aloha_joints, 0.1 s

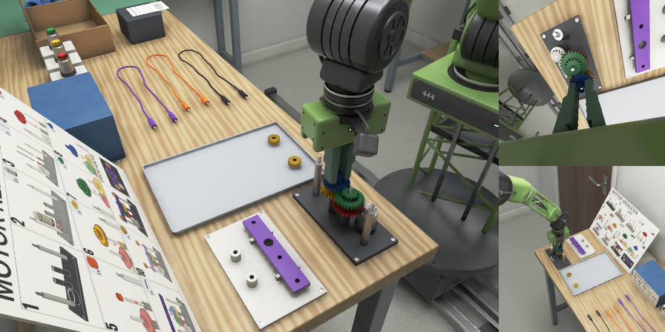R joints -9 28 116 1 36 -66, 729 106 81, 0 1 -100, 96 -26 0, 13. Torso joints 552. Camera 1102 401 514, -44 -62 -66, -80 60 -4
[-0.155, 0.496, 2.016, 0.009, 0.628, -1.156, 0.12, 0.552]

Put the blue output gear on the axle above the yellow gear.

[-0.155, 0.495, 2.017, 0.010, 0.628, -1.157, 0.00, 0.552]
